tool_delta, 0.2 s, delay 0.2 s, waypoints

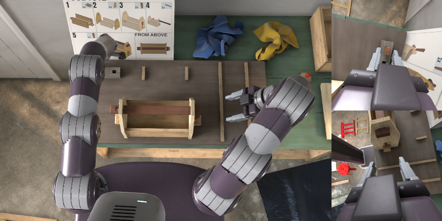R 215 1174 359, -63 77 1, 2 0 100, 68. L -312 1314 575, -42 91 1, 1 0 100, 34. Base. Camera 2192, -1 96 29, 100 1 0

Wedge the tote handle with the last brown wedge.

R500500500501502500500 L499500503501501500500 B500500500
